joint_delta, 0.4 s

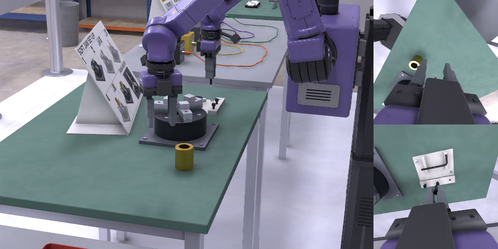R joints 137 47 42 122 -45 -80 80, 422 -197 121, 0 -2 -100, 1 -100 2, 12. L joints 169 9 -22 118 10 -56 116, 405 399 173, 0 0 -100, 86 51 0, 44. Torso joints 724. Base. Camera -28 1742 708, 25 -90 -36, -96 -27 1

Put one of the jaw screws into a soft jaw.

R473320611350644458534488 L498502500499499501499500 T501 B500500500
